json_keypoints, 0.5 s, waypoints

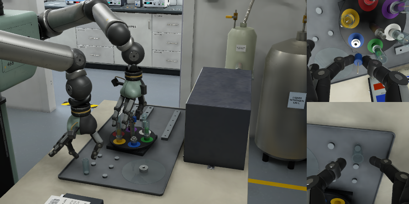R 522 -227 80, 0 0 -100, -97 -23 0, 39, tips 0 -29 145, 23 101 131, 0 28 146, -23 102 130. L 621 -34 143, 0 0 -100, 36 93 0, 9, tips 0 15 144, 23 -78 145, 0 -12 146, -23 -78 145. Base. Camera 1036 -1081 670, -29 88 -38, 95 31 0
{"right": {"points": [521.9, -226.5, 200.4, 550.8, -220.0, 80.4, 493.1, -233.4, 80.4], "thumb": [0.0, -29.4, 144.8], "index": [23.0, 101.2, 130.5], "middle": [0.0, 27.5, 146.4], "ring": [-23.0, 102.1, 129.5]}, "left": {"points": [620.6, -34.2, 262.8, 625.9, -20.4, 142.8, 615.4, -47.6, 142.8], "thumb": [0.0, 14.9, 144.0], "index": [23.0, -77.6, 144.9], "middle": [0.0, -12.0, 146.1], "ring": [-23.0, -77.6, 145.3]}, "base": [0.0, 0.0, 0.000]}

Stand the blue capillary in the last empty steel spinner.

{"right": {"points": [521.9, -226.3, 200.4, 550.8, -219.8, 80.4, 493.1, -233.3, 80.4], "thumb": [0.0, -30.1, 144.7], "index": [23.0, 103.0, 129.0], "middle": [0.0, 27.6, 146.4], "ring": [-23.0, 102.1, 129.7]}, "left": {"points": [617.7, -38.7, 226.1, 618.2, -29.0, 106.1, 617.1, -49.0, 106.1], "thumb": [0.0, 7.8, 141.3], "index": [23.0, -77.6, 144.8], "middle": [0.0, 1.2, 140.3], "ring": [-23.0, -78.4, 144.8]}, "base": [-0.1, 0.0, 0.000]}
